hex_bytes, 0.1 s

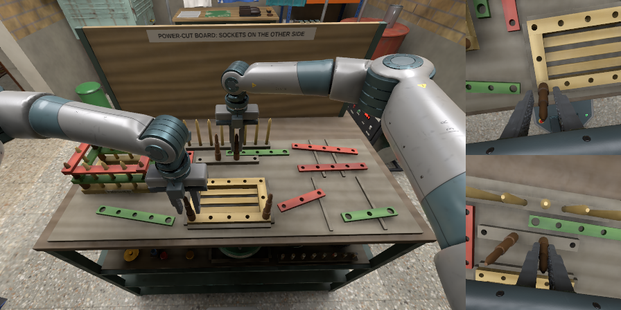R 9 509 515, 0 100 0, 100 0 2, 16. L -126 507 273, 0 100 0, 100 0 2, 38. Base. Camera 602, -1 73 68, 100 1 0

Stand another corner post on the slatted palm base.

7E880D70A800800800FFF86E802738800800800B48800800800
